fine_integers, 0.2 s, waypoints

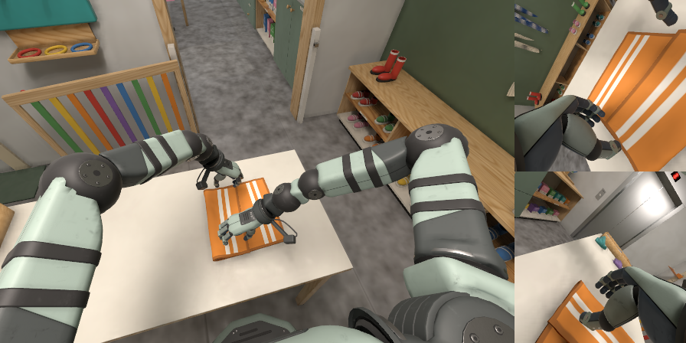R 378 -27 73, 0 25 -97, 2 97 25, 44, tips 13 11 104, 18 68 105, 3 68 105, -10 68 102. L 567 -34 73, 11 24 -96, 0 97 24, 45, tips 13 -11 104, 18 -68 105, 3 -68 105, -11 -68 102. Base. Head -15 52. Camera 128 -21 692, 59 -16 -79, -26 -97 0
37800,-2688,7330,315,31165,3914,4448,1268,1076,10441,1793,6774,10546,334,6795,10540,-1007,6849,10209,56713,-3399,7302,276,30057,3695,4461,1287,-1052,10422,1759,-6753,10529,330,-6794,10494,-1087,-6795,10168,0,0,0,-2610,9076

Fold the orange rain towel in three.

37802,-2876,8548,315,31255,2943,4445,1263,1048,10449,1789,6780,10544,306,6836,10554,-1003,6855,10205,56716,-3512,8489,406,30459,2762,4473,1294,-970,10430,1756,-6793,10527,334,-6800,10489,-1092,-6800,10164,-2,0,0,-2607,9076
